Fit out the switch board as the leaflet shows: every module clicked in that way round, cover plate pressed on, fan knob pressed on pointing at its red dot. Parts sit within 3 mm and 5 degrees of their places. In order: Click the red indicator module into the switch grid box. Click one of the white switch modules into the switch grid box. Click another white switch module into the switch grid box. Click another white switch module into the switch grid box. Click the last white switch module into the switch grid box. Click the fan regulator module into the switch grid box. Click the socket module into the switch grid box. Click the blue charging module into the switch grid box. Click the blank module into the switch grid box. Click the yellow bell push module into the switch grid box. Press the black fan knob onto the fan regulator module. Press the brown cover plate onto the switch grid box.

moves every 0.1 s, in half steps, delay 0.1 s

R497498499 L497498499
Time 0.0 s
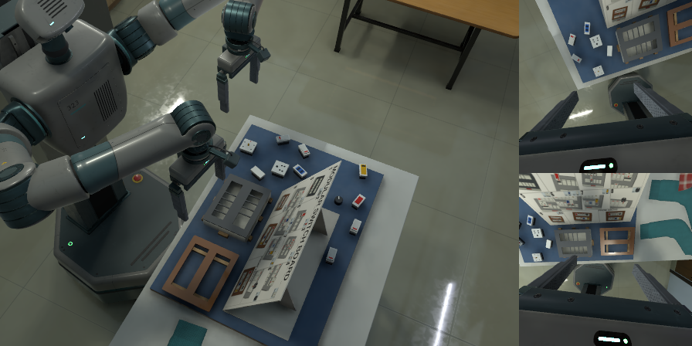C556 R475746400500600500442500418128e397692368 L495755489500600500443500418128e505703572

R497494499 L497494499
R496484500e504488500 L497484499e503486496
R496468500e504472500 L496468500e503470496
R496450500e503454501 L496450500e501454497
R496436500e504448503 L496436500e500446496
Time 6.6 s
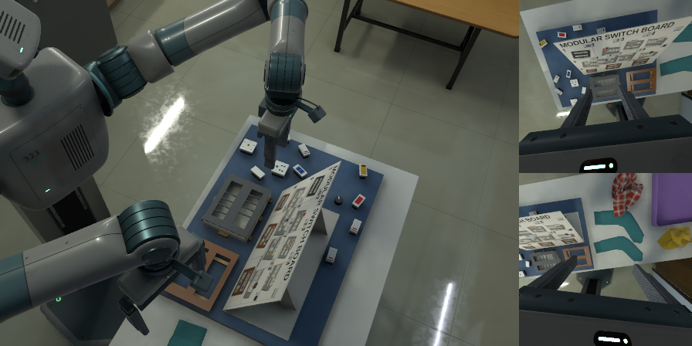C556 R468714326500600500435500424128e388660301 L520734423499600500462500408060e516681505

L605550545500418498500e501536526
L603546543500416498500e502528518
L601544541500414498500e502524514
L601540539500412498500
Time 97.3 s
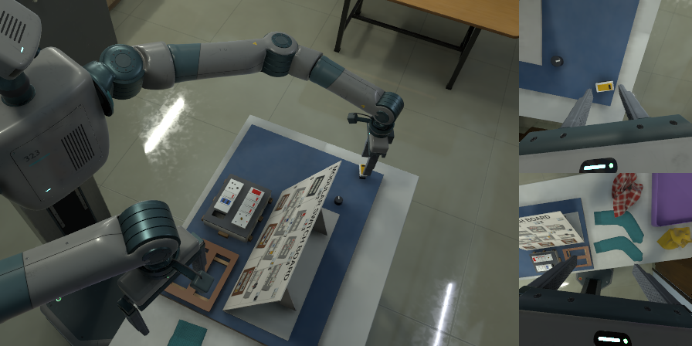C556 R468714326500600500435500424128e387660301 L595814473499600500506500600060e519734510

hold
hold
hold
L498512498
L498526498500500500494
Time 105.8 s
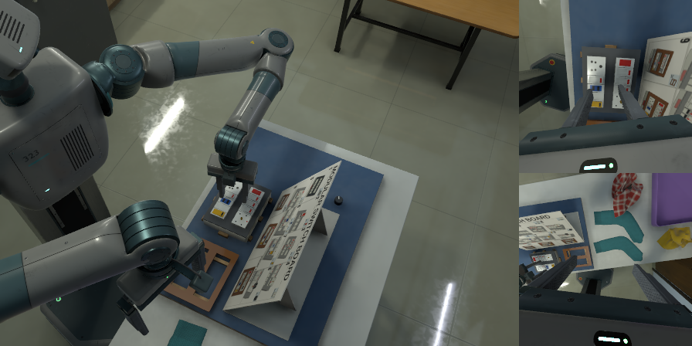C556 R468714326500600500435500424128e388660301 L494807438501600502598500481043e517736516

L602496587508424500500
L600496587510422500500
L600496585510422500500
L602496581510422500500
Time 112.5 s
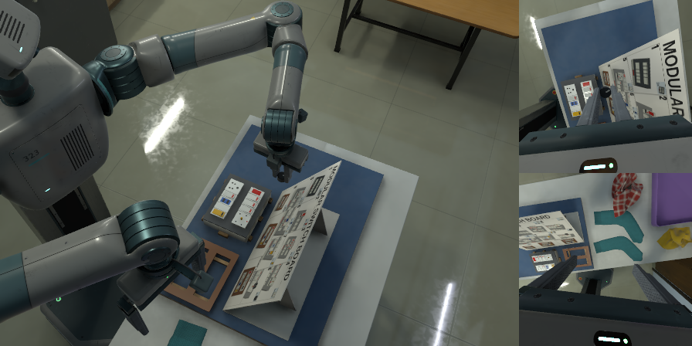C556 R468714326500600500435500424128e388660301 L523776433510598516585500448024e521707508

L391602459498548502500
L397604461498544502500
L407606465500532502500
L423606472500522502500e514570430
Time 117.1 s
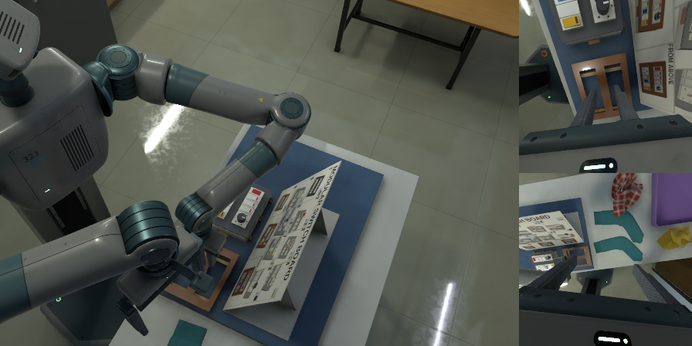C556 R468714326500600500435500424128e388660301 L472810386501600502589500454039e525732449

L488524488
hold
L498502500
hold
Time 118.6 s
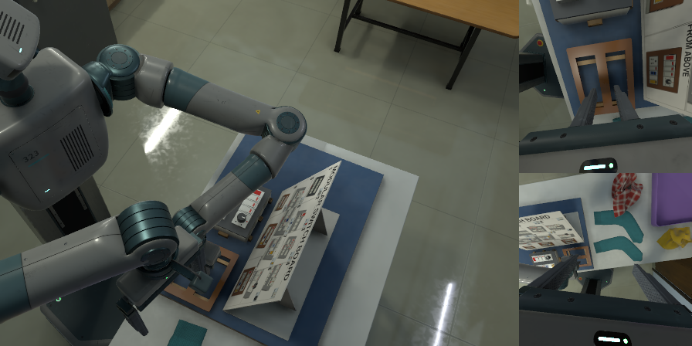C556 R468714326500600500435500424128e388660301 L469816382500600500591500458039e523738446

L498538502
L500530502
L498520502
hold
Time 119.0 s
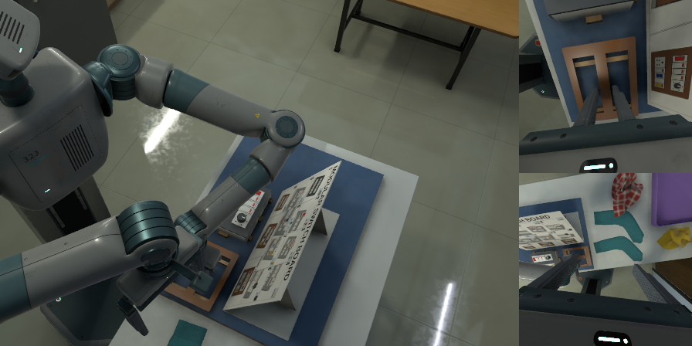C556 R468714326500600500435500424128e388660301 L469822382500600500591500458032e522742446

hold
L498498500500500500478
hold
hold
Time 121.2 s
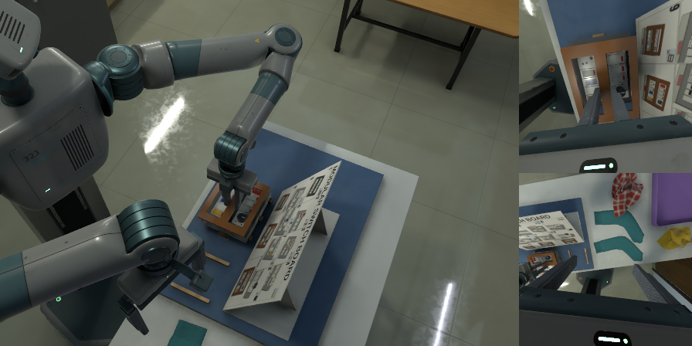C556 R468714326500600500435500424128e388660301 L492808432500600500591500458023e521725508

hold
hold
hold
hold
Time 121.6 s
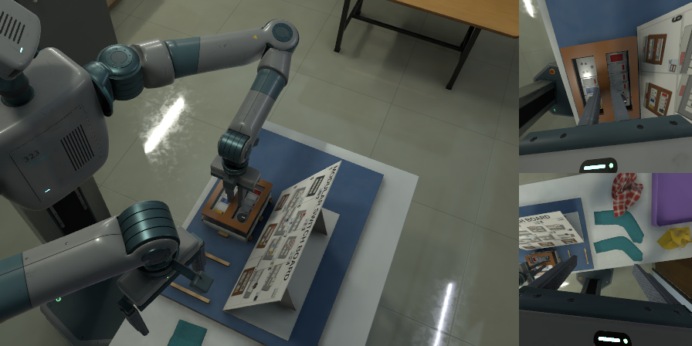C556 R468714326500600500435500424128e388660301 L493810434500600500591500458023e519726513

L498506500
L498514498502500498500
L498520498504500498500
L498520498506500496500
L496516500504500498500
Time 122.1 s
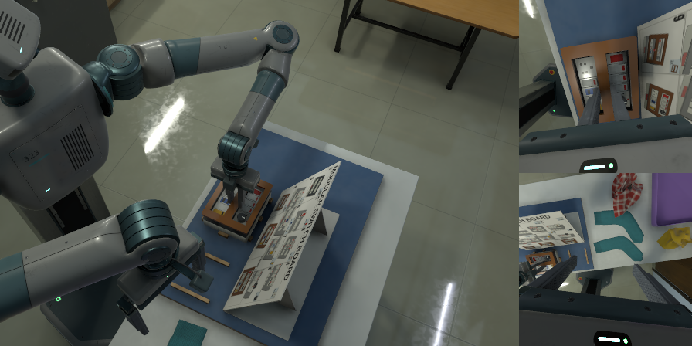C556 R468714326500600500435500424128e388660301 L493811434501600501591500458023e520727512

L496512500
L498508502496500502500
L498504504494500502500
L498500504494500502500
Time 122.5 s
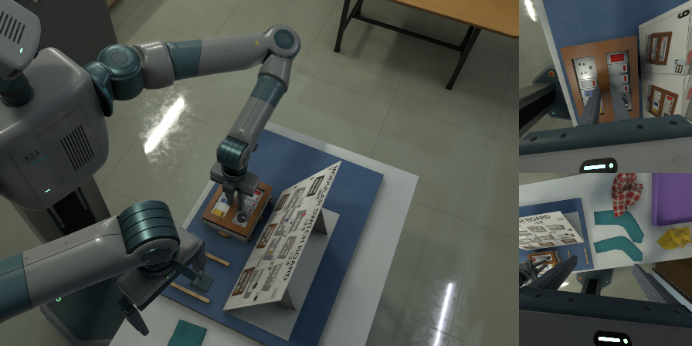C556 R468714326500600500435500424128e388660301 L493814434501600502591500458023e520728511

L496498500
hold
L498498498
hold
L500498500500502500500
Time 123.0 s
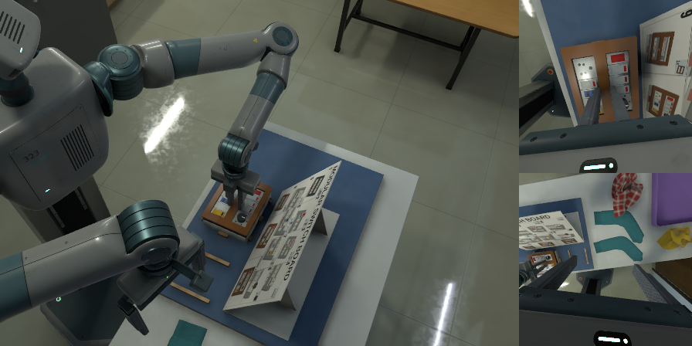C556 R468714326500600500435500424128e388660301 L493815434500600500591500458023e519728513

hold
L498500500500500500510
L498500500500500500508
hold
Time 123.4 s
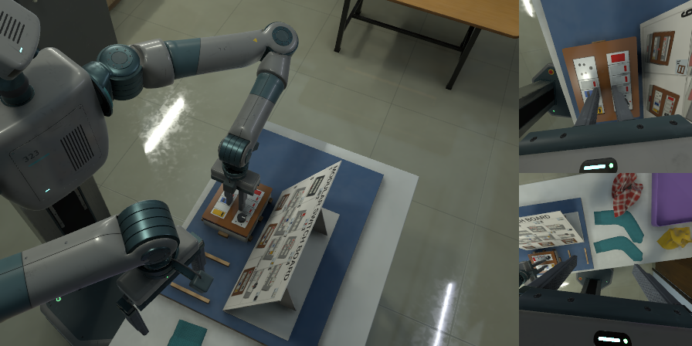C556 R468714326500600500435500424128e388660301 L493814435500600500590500457033e519728513

L498502500500500500500
L496500500
L496494500
L498488502
L502486510
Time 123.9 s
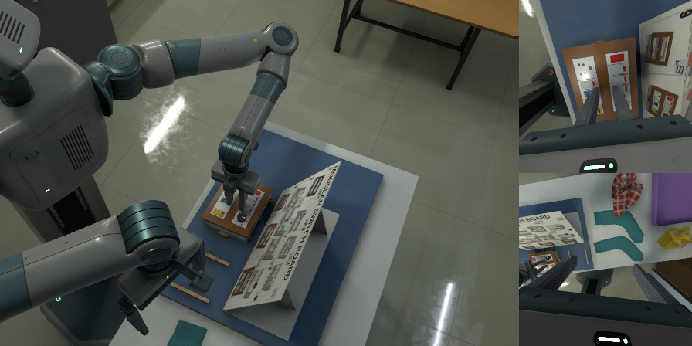C556 R468714326500600500435500424128e388660301 L493814434500600500591500458031e519728513

L506486518
L504490518
hold
hold
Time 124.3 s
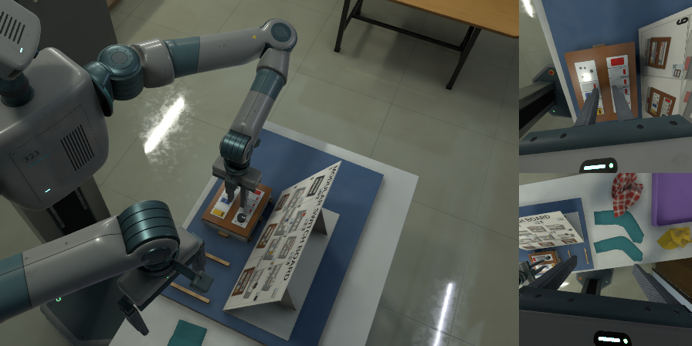C556 R468714326500600500435500424128e388660301 L494813437500600500591500458031e518727516

hold
hold
hold
L498502500500500500469
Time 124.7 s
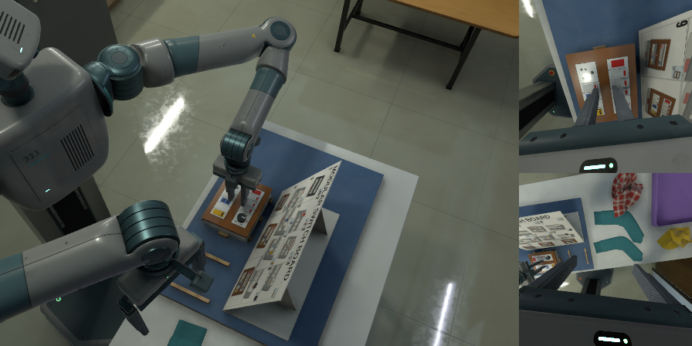C556 R468714326500600500435500424128e388660301 L494813437500600500591500457031e518727517

L498506500
L498514500
L498520500
L498524500
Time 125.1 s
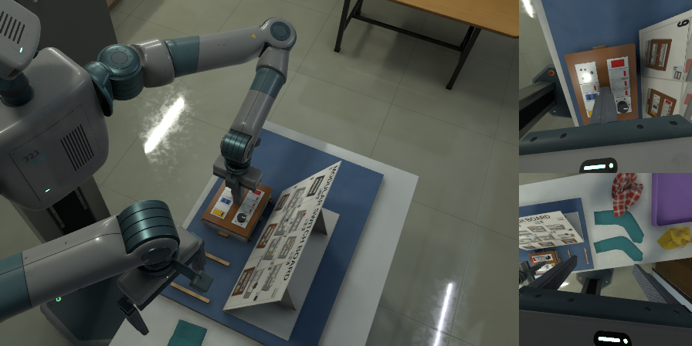C556 R468714326500600500435500424128e388660301 L494814437500600500591500457000e518727517

L496526500
L496522500
L498518500
L498506500
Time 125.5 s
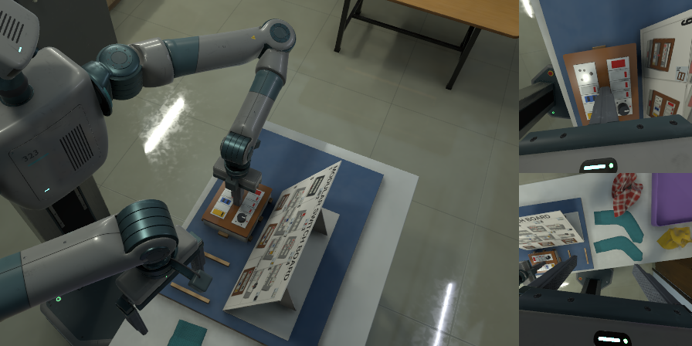C556 R468714326500600500435500424128e388660301 L494815437500600500590500457000e518728516

L498494500e502490496
L498492500e502490498
hold
hold
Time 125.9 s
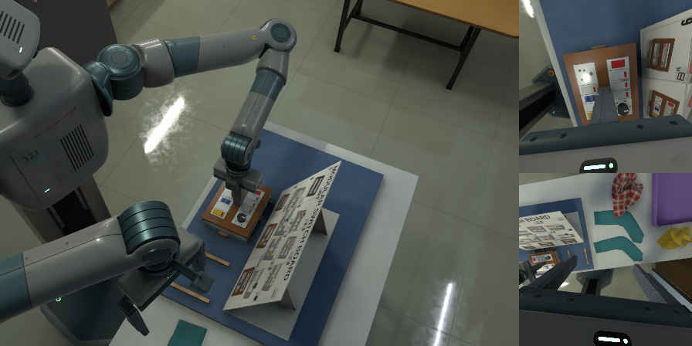C556 R469714326500600500435500424128e388660301 L495815437500600500590500457000e518727516

hold
L496496500
hold
hold
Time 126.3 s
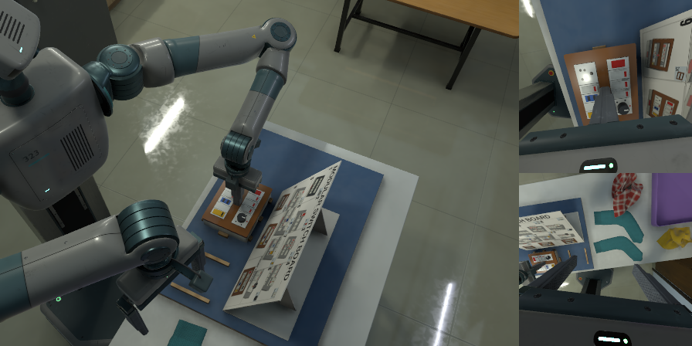C556 R468714326500600500435500424128e388660301 L494815437500600500590500457000e518727516

hold
L496496500
hold
hold
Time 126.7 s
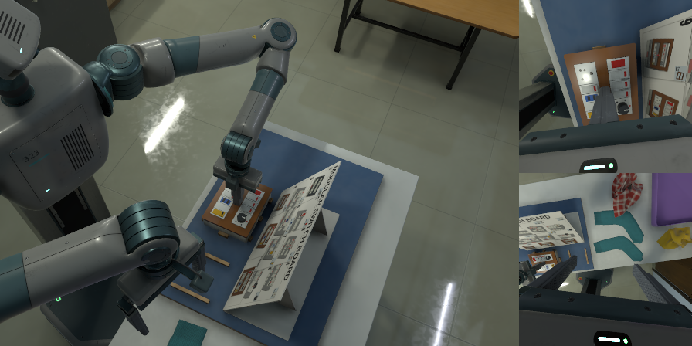C556 R468714326500600500435500424128e388660301 L494815437500600500590500457000e518727516

hold
hold
L498484500
L498466500
L500438506
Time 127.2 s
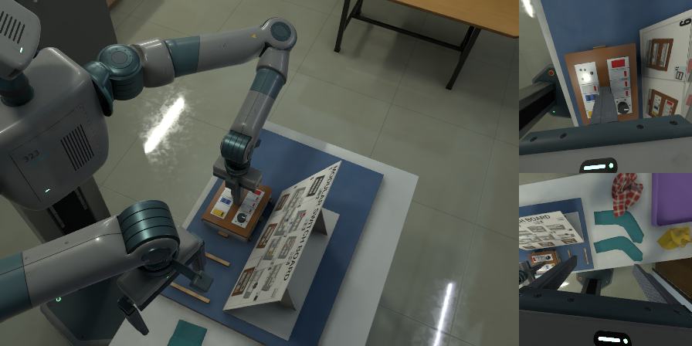C556 R468714326500600500435500424128e388660301 L494814437500600500591500457000e518727516

L502418516
L507404536
L513402554500500500540
L518412569500500500540
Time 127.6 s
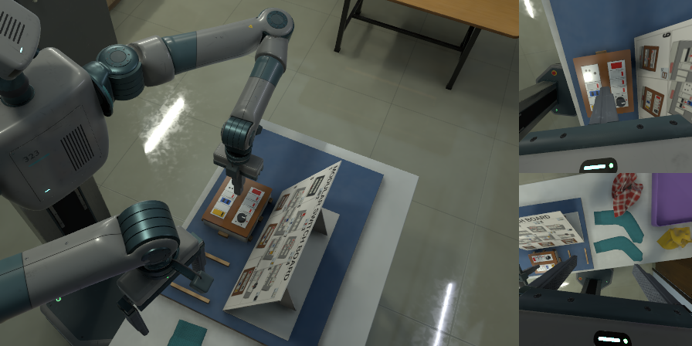C556 R468714326500600500435500424128e388660301 L495801440500600499591500458000e516722521

L520428575502500500540
L516446564502500500540
L513462548502500500540
L505478528502500500540
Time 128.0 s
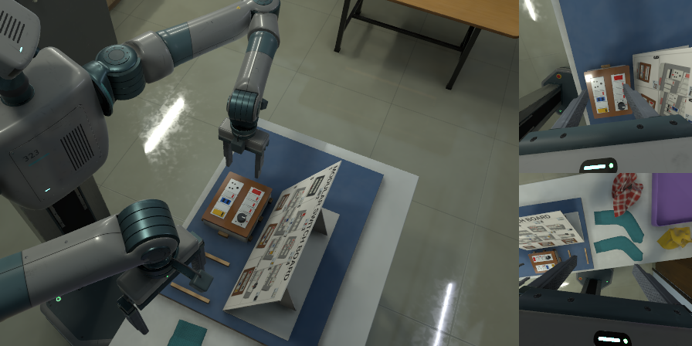C556 R468714326500600500435500424128e388660301 L499790451500600499591500457092e508718535

L502488512502500500535
hold
L498498502
hold
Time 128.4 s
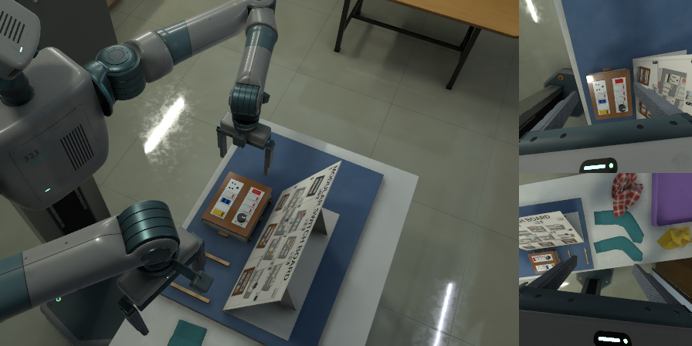C556 R468714326500600500435500424128e388660301 L499788454500600500590500457127e505717538

hold
hold
hold
hold
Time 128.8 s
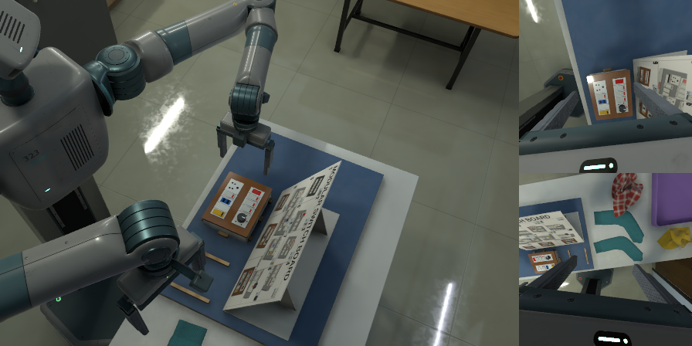C556 R468714326500600500435500424128e388660301 L499788454500600500591500457127e505717538

hold
hold
hold
hold
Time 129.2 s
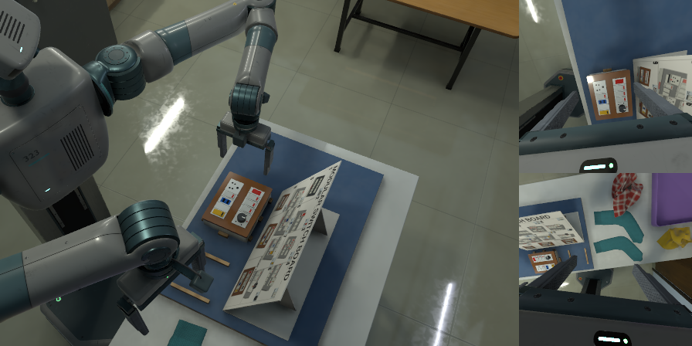C556 R468714326500600500435500424128e388660301 L499788454500600500591500458127e505717538

done
